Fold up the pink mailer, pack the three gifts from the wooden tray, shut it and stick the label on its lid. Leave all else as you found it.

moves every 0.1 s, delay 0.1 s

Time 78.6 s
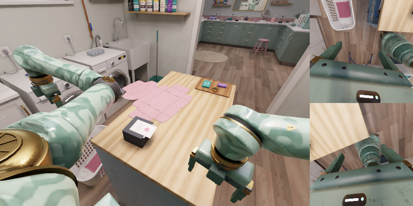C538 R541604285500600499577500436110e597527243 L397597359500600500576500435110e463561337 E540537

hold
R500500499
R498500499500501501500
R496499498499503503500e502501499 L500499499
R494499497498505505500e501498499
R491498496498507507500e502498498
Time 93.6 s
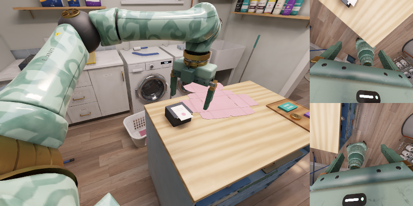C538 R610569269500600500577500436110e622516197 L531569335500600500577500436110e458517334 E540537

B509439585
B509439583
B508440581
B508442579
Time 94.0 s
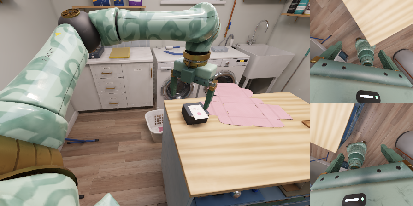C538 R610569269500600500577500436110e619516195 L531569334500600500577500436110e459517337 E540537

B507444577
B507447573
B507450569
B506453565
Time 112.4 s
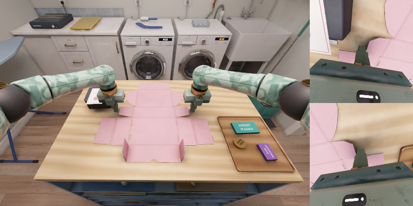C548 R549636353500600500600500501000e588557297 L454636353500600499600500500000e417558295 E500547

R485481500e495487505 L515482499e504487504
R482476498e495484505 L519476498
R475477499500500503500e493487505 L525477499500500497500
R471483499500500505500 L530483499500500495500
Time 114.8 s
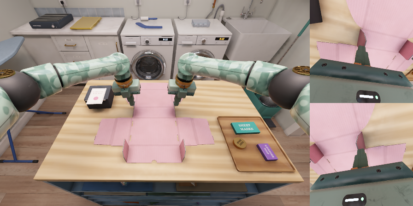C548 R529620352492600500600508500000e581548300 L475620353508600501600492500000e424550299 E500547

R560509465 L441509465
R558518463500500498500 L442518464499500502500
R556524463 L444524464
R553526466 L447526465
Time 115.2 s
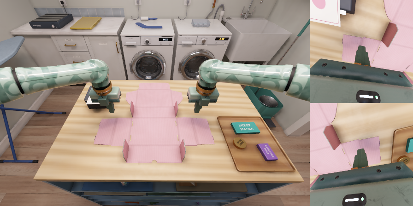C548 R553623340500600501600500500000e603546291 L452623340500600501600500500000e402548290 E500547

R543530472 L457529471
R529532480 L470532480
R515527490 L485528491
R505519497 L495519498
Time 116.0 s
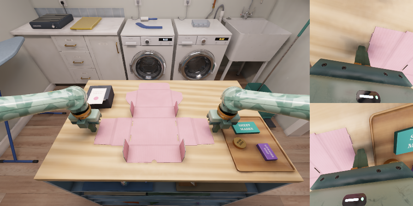C548 R572640328500600500600500500000e618554280 L432640328500600500600500500000e388556277 E500547

R489501500 L512501498
R487501500 L513501498
R491501500 L508501500
R494501501 L505501500
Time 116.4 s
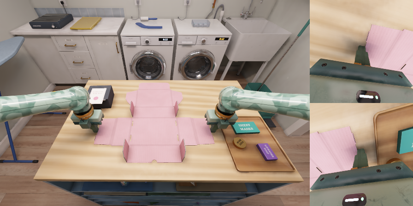C548 R570640327500600500600500500000e616554281 L435640327500600500600500500000e389556278 E500547

hold
hold
R494498501 L505498500
R493494501 L506494500500499499500
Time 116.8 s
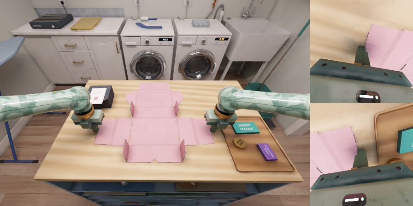C548 R570640328501600500600499500000e616554281 L435640327499600500600501500000e390556279 E500547

R492484501e500490503 L508484500e500489503
R489476500500499502500 L511476499
R483472499 L517472499
R482474499 L518474500
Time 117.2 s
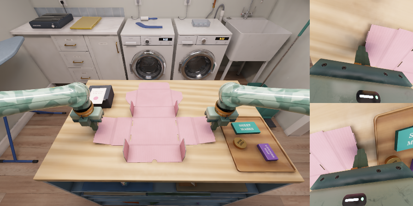C548 R569635328502600500600498501000e616550281 L436635327498600500600502501000e389552279 E500547

R495483500 L505483500
R512495500500500502500 L489496500
R518512500 L483512500
R514526499 L486525499
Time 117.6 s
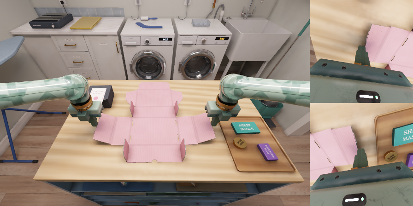C548 R568627328500600500600500501000e618547280 L437627327499600500600501501000e388549278 E500547

R505528500 L494527499
R497520501 L503520500
R492507500 L508508500
R489495499 L510495500
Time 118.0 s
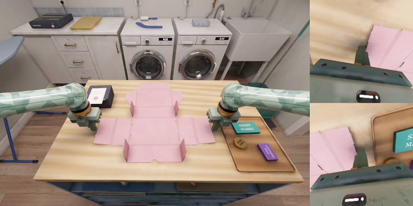C548 R571637328500600500600500501000e617552280 L434637327500600500600500501000e388554277 E500547

R486476499 L514475500
R479460499 L522460500
R469453499 L532454499
R462456500 L539456500
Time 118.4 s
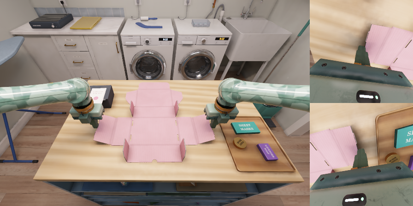C548 R567631328501600500600499501000e616548282 L437631327499600500600501501000e389550280 E500547

R456462500500500502500e480477517 L544462500500500498500
R454469499500500503500 L546470500500500496500
R455479499500500507500 L545479499500500493500
R458488499500500511500 L543488499500500489500
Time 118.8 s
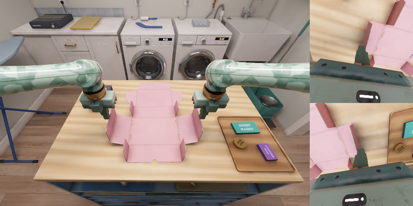C548 R551614327499600500600501501000e608539288 L454614327500600500600500501000e397542287 E500547

R459496500500500514500 L542496500500500486500
R458502500500500516500 L542502500500500484500
R459508499500500517500 L540509500500500483500
R463513499500500516500 L537514500501500484500
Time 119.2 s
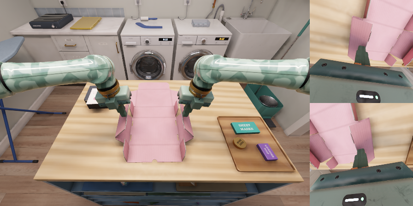C548 R530610327480598500598520501000e603542292 L475610327520598500598480501000e402545290 E500547

R468517499500500515500 L532517500501500486500
R473518500500500512500 L526517499500500488500
L514511499
R501500500501500500500 L500501499500500500500
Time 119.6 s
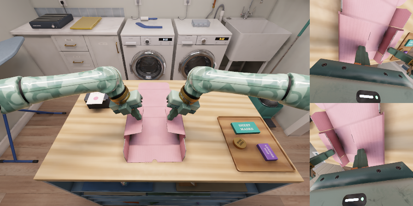C548 R516616327460592499592540501000e600552292 L489616327540592500592460501000e405555290 E500547

R519487500501500493500 L481487499501501507500
R533478499500500487500 L466478499500501513500
R542477499500500483500 L457477499500500517500
R546479499500501481500 L454480499500499519500
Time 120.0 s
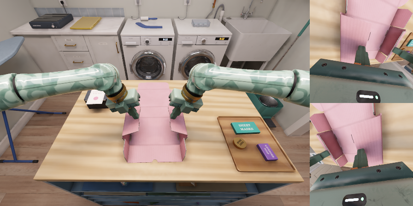C548 R520613327465594500594535501000e602547292 L485613327535594501594465500000e403550290 E500547

R540479495501501482500 L461479495501500518500
R529479492502500485500 L471478492501500515500
R515486493501500491500 L484485493501500509500
R506494497500500496500
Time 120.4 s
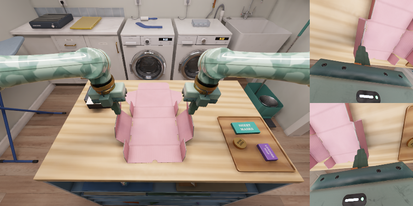C548 R538603325491600502600509501000e606536290 L467603325508600502600492501000e399538288 E500547

hold
hold
R496504488502500499524 L517503499500517502540
R493509476504500498500 L533506499500535503540
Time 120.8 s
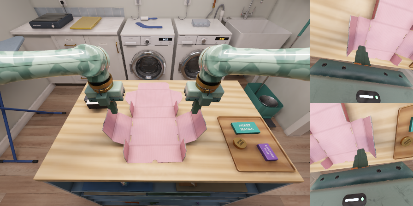C548 R540602325495600502600505501000e606534290 L465602325505600502600494501000e399537288 E500547

R493511472505499498500 L540508500500543503540
R493511473505499497500 L540509500500543503540
R491513473506500497500 L537515502501542501540
R491515474506500498500 L533522504503542499537
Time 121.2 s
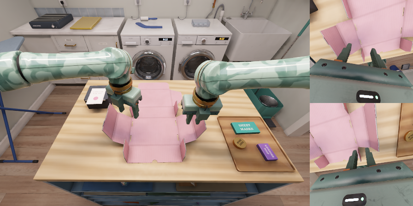C548 R537606314498600509600502502024e606534290 L481605325502600499584498446073e413541296 E500547

R491517476506499499500 L528533506504541495500
R492520478507500500500 L524542508504540492500
R491522480508500500500 L521548509504540491500
R492521483507500500500 L518546509505537491500
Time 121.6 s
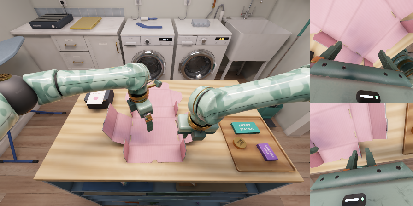C548 R533614304500598519600500502024e603538292 L494619327508600500537498407110e423556297 E500547

R495512489505500501500 L510529505504523494500
R499504495502500501500 L503510502
hold
L500500500500499499500
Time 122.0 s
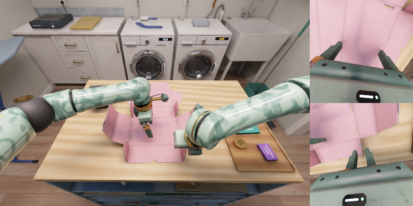C548 R531620299499597526600500502024e600542293 L499631330516599500502500400110e427567295 E500547

hold
hold
R499505501500500500496 L499509499
R498510501500500499500 L498517498
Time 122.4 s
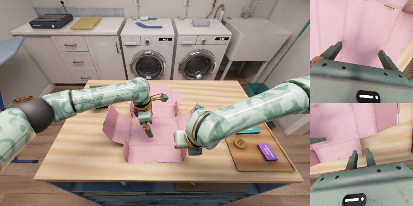C548 R531620299499597526600500502024e600543293 L499631330517599500502500400110e426567295 E500547

R498512500500499499496 L499517499
R498510500 L500512500
R500508500500500500496 L500508499
R500505500 L500506499
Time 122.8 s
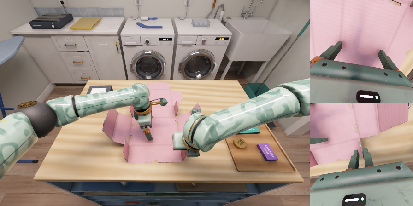C548 R531624299500597526600499503016e598546294 L499637330517599500503500400110e427571293 E500547

R500503499500500500497 L500505499
R500502499 L500506499
R500501500500500500497
hold
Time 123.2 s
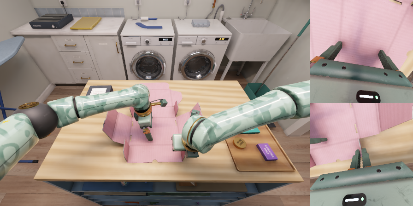C548 R531626300500597526600499503008e598547294 L499639330517598500503500400109e427571294 E500547

hold
R501500501500500500497
hold
hold
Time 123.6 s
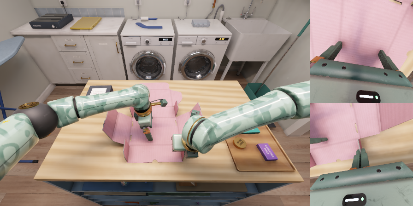C548 R530626300499597526600500503002e598548294 L499639330517598500503500400109e427571294 E500547

R501499504492500499506
R500496509483500498500
R500495515473501498500
R500494521467501498500
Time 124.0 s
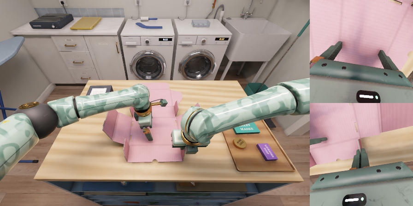C548 R530625301500599513600500503002e598545295 L499639330517598500503500400109e427571294 E500547

R499496526469501500500
R499500529477501500500
R498505530488501500500
R498510531
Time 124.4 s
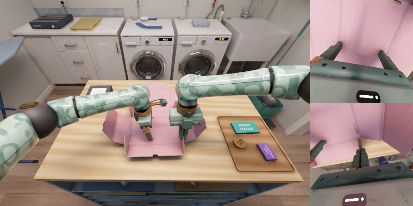C548 R530623310502595468600499504003e590545298 L499639330517599500503500400109e427571294 E500547

R498516529502502500506
R498520526
R498522521
R498522516 L500503499
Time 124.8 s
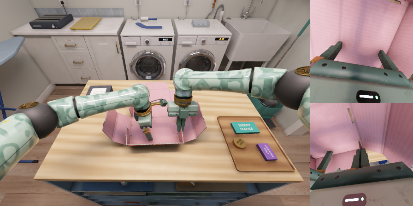C548 R529627320501593464600500504003e582550300 L499639330517599500503500400109e427571294 E500547

R498515510 L500486499
L500466499
L500450500501501500500
L499449496500501500500
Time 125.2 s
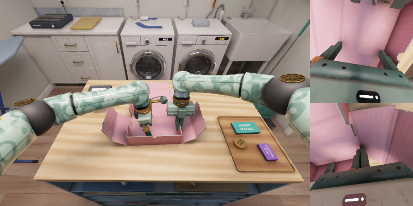C548 R529633325501594465600500503003e579554299 L499632330517599500503500400110e426568294 E500547

L497465479497501500500e485476503
L494488464495501500500
L495517472
L498539490
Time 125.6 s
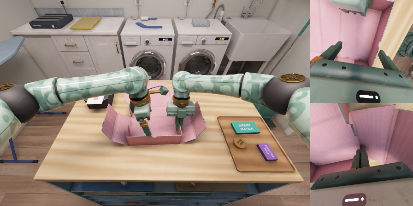C548 R529633325501594465600500502003e579554300 L497618322517598498501497400110e420559296 E500547

L499546502
R500502500 L499540505
L500530503
L500521501
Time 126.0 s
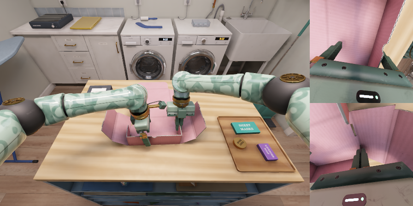C548 R529633325501594465600500502003e579554300 L497634320517598496501496400110e421569293 E500547

L500511500
hold
L499508500
hold
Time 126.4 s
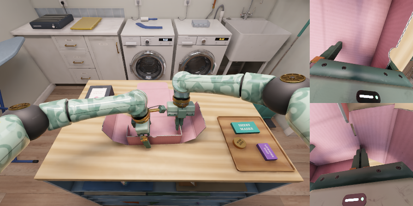C548 R529633326501594466600500502003e579554300 L497638321517598499501498400109e422571293 E500547

R500502500500500500521 L499507500497500500493
L499507502
R500498501 L499507502
R499479504 L499507502
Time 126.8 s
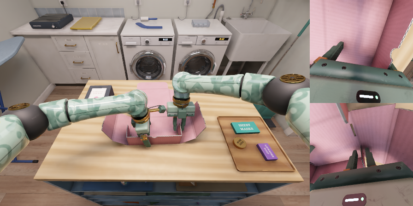C548 R529634325501594466600500502024e579554300 L497638322517598499502499400102e422571292 E500547

R499463512501500500500
R500468529508500500500
R500482545516499500500
R500490554519499500500
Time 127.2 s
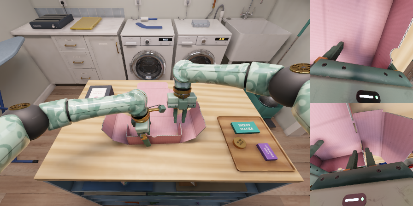C548 R529623329501595468600500502024e580548301 L497638322517598499502499400101e422571293 E500547

R500493557520499500500
R500498553518499500500
R500502546516499501500
R500503528510500501500
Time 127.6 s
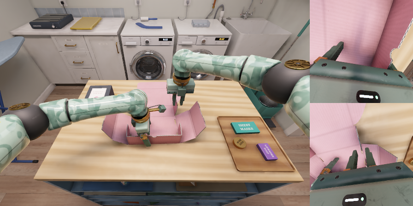C548 R529619354501600498600499504024e575547302 L497638322517598499502499400101e422571293 E500547

R500502511504500500500
hold
hold
R500501501
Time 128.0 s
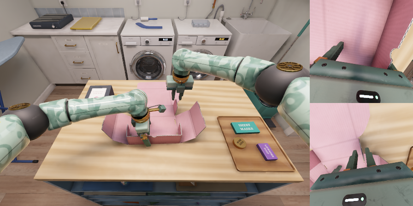C548 R528620361500600506600500504024e572548302 L497638322517598499502499400101e422571293 E500547

hold
R500501502
R500502502
R500502502
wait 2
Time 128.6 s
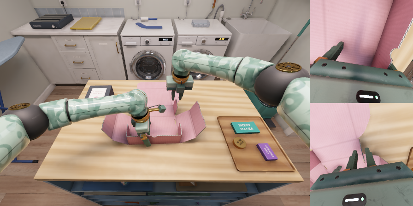C548 R528620361500600507600499504024e572548302 L497638322517598499502499400101e422571293 E500547

hold
R500508502500500500496 L499507501
R499516503501500501500 L499507503
R498519502501500501496
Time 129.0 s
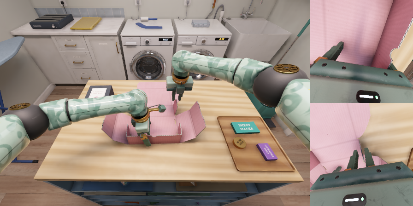C548 R528621361500600507600499504020e572549302 L497639323517598500502499400101e422571293 E500547

R499517502500500500500
R499513501500500500496
R499510501500500500500
R500507501500500500497
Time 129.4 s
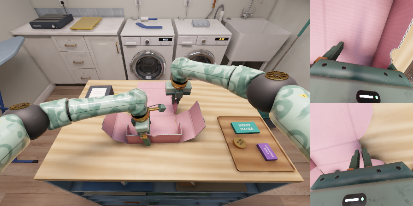C548 R528629361499600507600500504012e570553301 L497638323517598499502499400101e423571293 E500547

R500504501
R500502501500500500497
hold
hold
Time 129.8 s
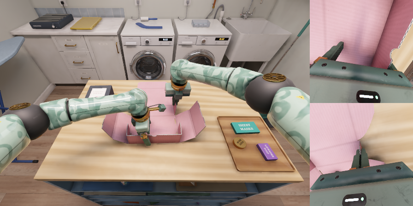C548 R527630361499600507600500504003e569555301 L497638323517598499502499400101e423571293 E500547

R501498499508500499500
R500495496516500499497e531483499
R501492491525500499500e539479496
R501491487530500499500
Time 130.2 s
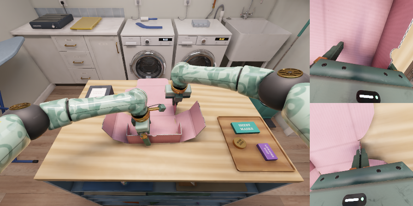C548 R527628360500597524600499503002e576551301 L497638323517598499502499400102e422571293 E500547

R500492481529502497506
R498494476523505494500
R495498473514508494500 L499507499
R493502470505511497500 L499507501
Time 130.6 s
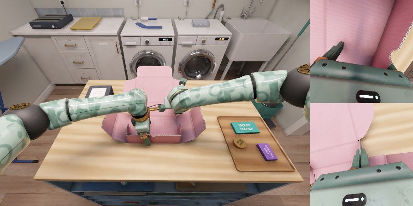C548 R528625352509579561600492495003e585547299 L497638323517598499501499400101e422571293 E500547

R492507469499511502500
R493513470497509507500
R494518474497506511500e504510498
R495522478498503513500
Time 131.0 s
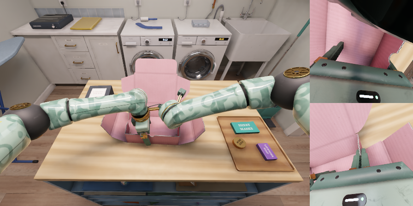C548 R527627342518576562598494479004e580550301 L497639323517598499501499400101e423571293 E500547

R496519485498500511506
hold
hold
R497505500
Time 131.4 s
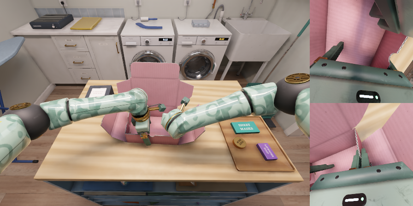C548 R526631337512577562598502478004e583553300 L497638323517598499501499400101e423571293 E500547

hold
hold
R497510500498500501508
R497516500497500499500
R498518502498500499500
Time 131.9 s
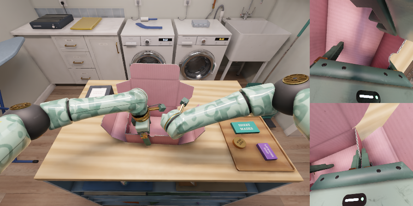C548 R526632337513578562597502478005e582554300 L497638324517598499501499400101e423571293 E500547

R498516503
R498512502
R499511502500499501500 L500506499
R499511502 L500499498
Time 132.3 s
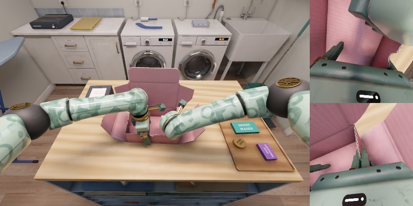C548 R526636337514579559597499478004e581556300 L497638324517599499502499400101e423571293 E500547

L500490496
L500473495
L500459495
L501452496
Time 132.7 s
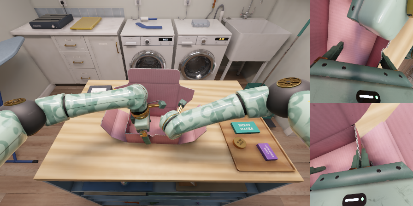C548 R525636336514580558598499478004e581556299 L497631322517598497502497400102e421568294 E500547

L501452498
L500468500
hold
hold
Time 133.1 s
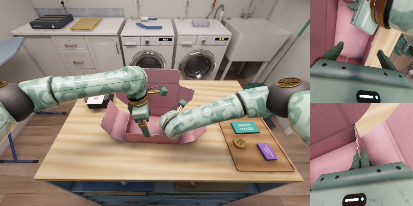C548 R525636336514580558598499478004e581556299 L497615321517598497502497400102e419557297 E500547

hold
L500500501
hold
L500500502
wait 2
L500501502
hold
R500509502503500501490 L497499502500498499460
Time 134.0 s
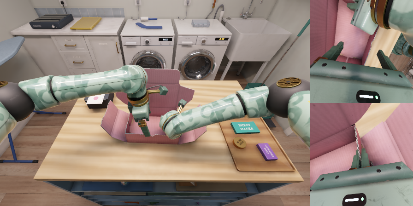C548 R525636336514580558598499478004e581556299 L497615321517598497501496400102e419557297 E500547

L478492508503485497500
L457484515507472494500
L447480518509466493500
L446481518508465493500
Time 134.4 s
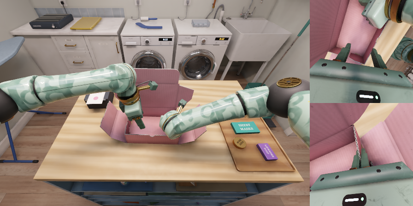C548 R525636336514580558597499478002e581556299 L488611324521598506523501403062e408555293 E500547

L447486518508463492500
L448491517509461492500
L448495517510459492500
L449497517511458492500
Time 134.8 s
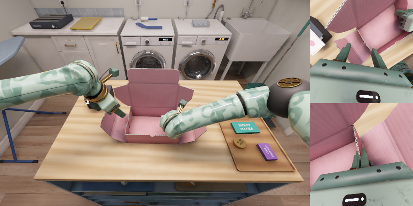C548 R525636336514580558597500478002e581556299 L467605330523593528566506425062e389552279 E500547

L451499516511458491500
L454503514510461491500
L466521510506473494500
L480537506503487498500
